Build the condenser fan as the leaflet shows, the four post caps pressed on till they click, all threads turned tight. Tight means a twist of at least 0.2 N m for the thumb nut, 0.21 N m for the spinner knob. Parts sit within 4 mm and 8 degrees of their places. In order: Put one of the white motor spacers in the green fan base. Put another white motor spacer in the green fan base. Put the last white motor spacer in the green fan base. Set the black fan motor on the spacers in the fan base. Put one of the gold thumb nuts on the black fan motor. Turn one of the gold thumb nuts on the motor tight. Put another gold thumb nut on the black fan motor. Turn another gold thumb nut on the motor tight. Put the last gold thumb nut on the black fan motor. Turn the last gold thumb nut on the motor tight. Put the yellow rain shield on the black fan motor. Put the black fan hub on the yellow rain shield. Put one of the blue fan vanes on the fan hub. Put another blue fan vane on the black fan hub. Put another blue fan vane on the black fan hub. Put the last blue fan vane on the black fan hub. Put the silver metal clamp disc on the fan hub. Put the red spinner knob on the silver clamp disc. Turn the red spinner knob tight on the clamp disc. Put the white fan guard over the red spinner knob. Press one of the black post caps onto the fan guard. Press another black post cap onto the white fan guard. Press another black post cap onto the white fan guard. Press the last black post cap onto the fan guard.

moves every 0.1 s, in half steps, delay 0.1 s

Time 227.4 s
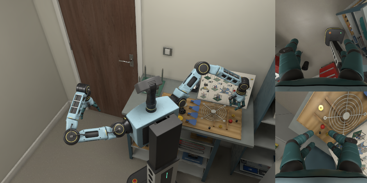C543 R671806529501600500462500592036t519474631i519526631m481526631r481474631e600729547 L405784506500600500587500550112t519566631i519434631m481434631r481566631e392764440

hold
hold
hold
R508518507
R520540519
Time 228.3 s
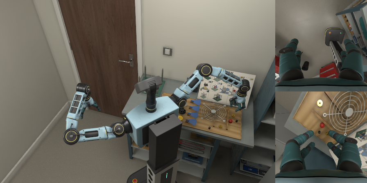C543 R677818535500600500462500592036t519474631i519526631m481526631r481474631e608739549 L405785506500600500587500550112t519566631i519434631m481434631r481566631e392764439

R561632568
R559626563503500499500
R549606555
R537582541
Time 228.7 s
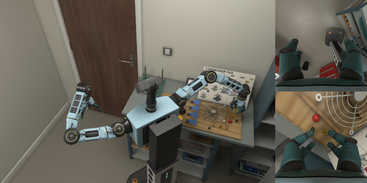C543 R687840546499600499462500592036t519474631i519526631m481526631r481474631e618758549 L405784506500600500587500550112t519566631i519434631m481434631r481566631e392764439

R522550526
hold
hold
R501498498501500498500
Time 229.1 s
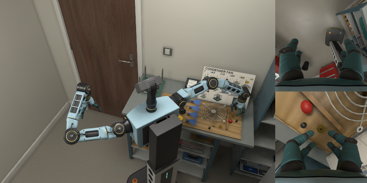C543 R691848551499600500462500592036t519474631i519526631m481526631r481474631e620765548 L405784506500600500587500550112t519566631i519434631m481434631r481566631e392764439

hold
hold
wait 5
R499512497
R499526497
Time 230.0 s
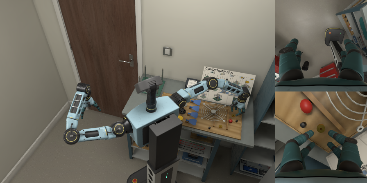C543 R691848551500600500462500592036t519474631i519526631m481526631r481474631e620765548 L405784506500600500587500550112t519566631i519434631m481434631r481566631e392764439

R499538497
R498542499
R498536499
R499526497
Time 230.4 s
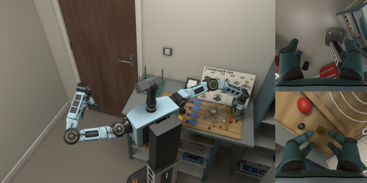C543 R691854550500600500462500592036t519474631i519526631m481526631r481474631e621770548 L405784506500600500587500550112t519566631i519434631m481434631r481566631e392764439

R501514498
hold
hold
Rt500506500i500494500m500494500r500505500
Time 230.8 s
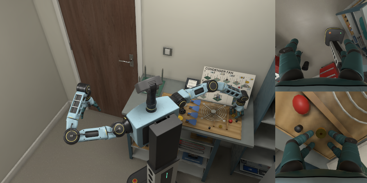C543 R691857551500600500462500592036t519474631i519526631m481526631r481474631e621772548 L405784506500600500587500550112t519566631i519434631m481434631r481566631e392764439

Rt500511500i500490500m500490500
Rt500505500i500495500m500495500r500505500
Rt500505500i500495500m500495500r500505500
Rt500499500i500500499m500497500r500505500
